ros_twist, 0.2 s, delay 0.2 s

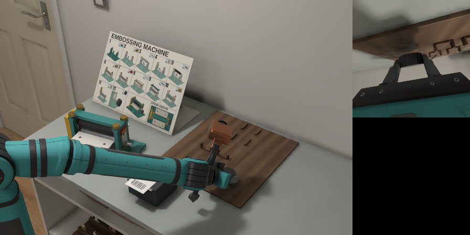R 502 -472 47, 74 -29 -61, 36 93 0, 54. Base. Camera -660 -690 1117, 77 26 -58, 29 -96 -3

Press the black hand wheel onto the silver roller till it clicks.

twist: {linear: {x: 0.009, y: 0.079, z: 0.014}, angular: {x: 0.28, y: 0.43, z: -0.34}}
gripper: {position: 0.044}
cmd_vel: {linear: {x: 0.000, y: 0.000}, angular: {z: 0.00}}
